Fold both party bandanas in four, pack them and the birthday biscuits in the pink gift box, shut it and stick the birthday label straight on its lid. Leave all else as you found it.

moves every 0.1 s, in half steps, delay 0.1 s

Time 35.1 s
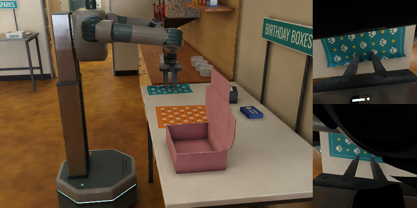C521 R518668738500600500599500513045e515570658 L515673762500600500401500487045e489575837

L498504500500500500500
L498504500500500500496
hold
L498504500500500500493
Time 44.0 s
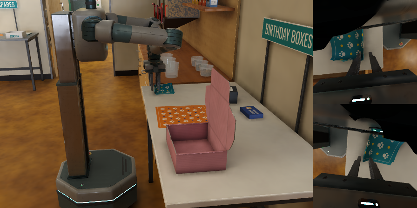C521 R492666733500600500599500513031e515569657 L488666760500600500401500487032e488572841

R496400468 L488400526
R498430478e498444470 L492428520
R496464490
R498492496 L498490502
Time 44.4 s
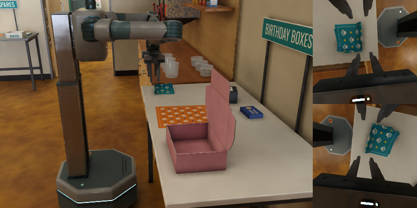C521 R491649728500600500599500513036e514558651 L486650764500600499401500487036e485561847

hold
hold
hold
hold
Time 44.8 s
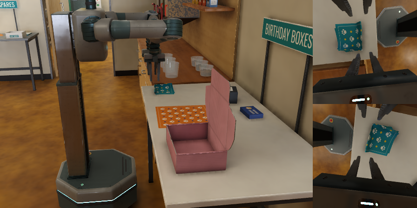C521 R491649728500600500599500513036e514556651 L486648765500600500401500487036e485561847

B500498500
B500490500
B500479500
B500468500
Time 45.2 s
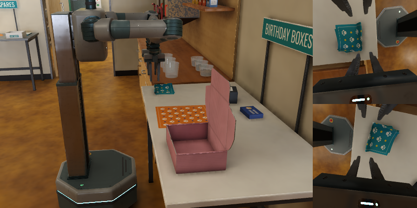C521 R491649726500600499599500513036e514556649 L486649763500600499401500487036e485561846

B500458499
B500448499
B500441499
B500436500
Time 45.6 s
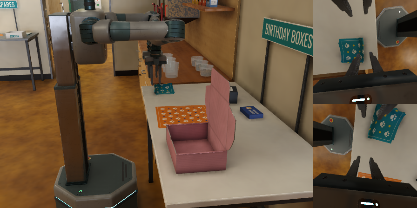C521 R493649707500600499599500513036e516556632 L488648744500600499401500487036e487561828

B500433499
B500431499
B500431499
B500432499
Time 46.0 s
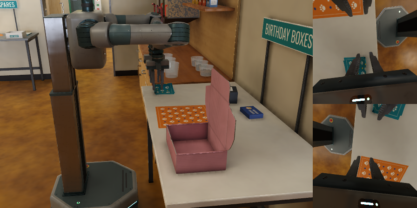C521 R496649678500600499599500512036e519556605 L491648715500600500401500487036e490561801

B501435499
R498498500 B501441499
B500449500
B500458500
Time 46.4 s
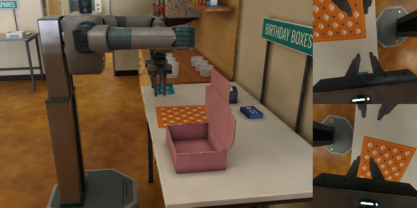C521 R499649651500600500599500512036e521556577 L494648688500600500401500488036e493561774

B500467500
B500478499
B500489499
hold
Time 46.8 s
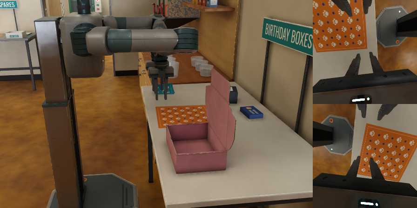C521 R500649639500600500599500512036e523556563 L495648676500600500401500488036e494561759

hold
hold
hold
hold
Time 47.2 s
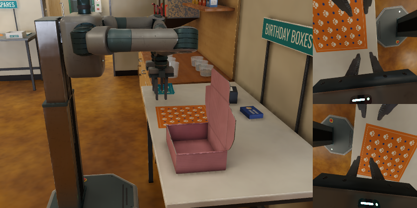C521 R500649640500600499599500512036e523556562 L495649677500600499401500488036e494561759

hold
hold
hold
R484504486500522500503 L534504482500476500500
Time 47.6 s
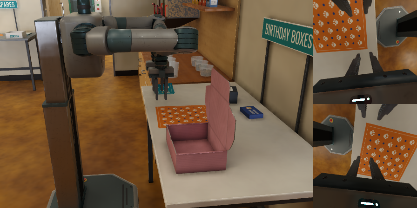C521 R500649639500600500599500512036e523556562 L495648676500600500401500488036e495561759

R470510470500546500505 L571510463500452500503
R459516459500562500500 L599514449500434500500
R459518457500566500500 L605516444500430500500
R465516465500566500500 L605514444500430498500
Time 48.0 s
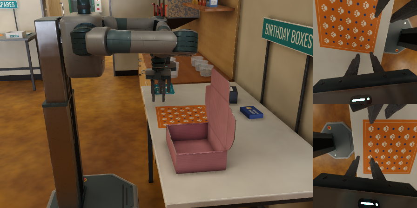C521 R495651635500600500599500486041e522559559 L508650670499600500408499461039e498563754

R476514476500568500500 L603514446500430498500e533514434
R486514488500568500500 L605514448500430498500
R498514498500568500503 L605514448500428498503
R506512506500566500500e498522500 L605514446500428498500
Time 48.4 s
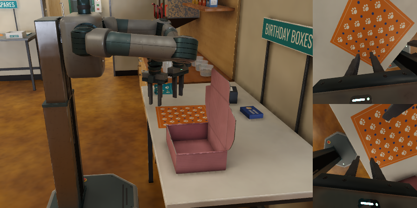C521 R492653631500600500585500448041e521564555 L526653661499600500432499426040e503565742

R516512514500566500500 L605516446500430498500
R522510522500566500500 L605514446500430498500
R526512526500568500500 L605514448500430498500
R530510530500568500500 L605514448500430498500
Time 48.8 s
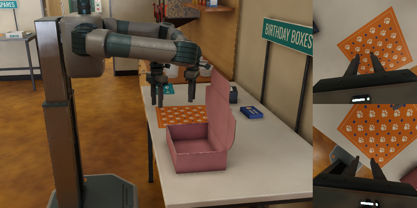C521 R495656633499600500557500418044e521568555 L545656651499600500469500405042e508570728

R532510530500566498500 L599514453500434496503e517520400
R532510532500566498500 L567508465500454496500
R530510532500562498500 L532504484500476496500
R520506522500544500500
